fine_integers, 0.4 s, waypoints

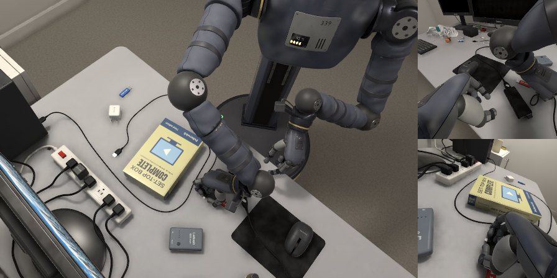R 523 -219 -3, 24 -22 -94, -55 -84 6, 8, tips 18 31 106, 18 64 108, 6 43 74, -10 40 66, -21 39 60. L 420 -43 79, 19 -47 -86, -93 -38 0, 11, tips 15 -28 124, 15 -65 126, 6 -43 74, -10 -40 66, -22 -39 59. Base. Camera 880 -230 1028, -48 0 -88, -14 99 7
52261,-21921,-310,28389,-8287,4518,819,1815,3062,10627,1785,6427,10777,623,4335,7450,-954,4030,6629,-2115,3928,5999,42011,-4311,7897,22989,-15504,6368,1099,1513,-2831,12443,1526,-6516,12571,641,-4343,7401,-958,-4018,6558,-2157,-3924,5936,0,0,0

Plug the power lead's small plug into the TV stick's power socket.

51549,-21524,-328,28390,-8274,4498,1010,1707,2908,10623,1766,6472,10751,611,4367,7444,-956,4035,6636,-2099,3925,5956,42027,-4307,7882,22990,-15502,6363,1112,1500,-2855,12440,1480,-6563,12481,634,-4345,7340,-963,-4065,6508,-2141,-3934,5939,-3,0,-1
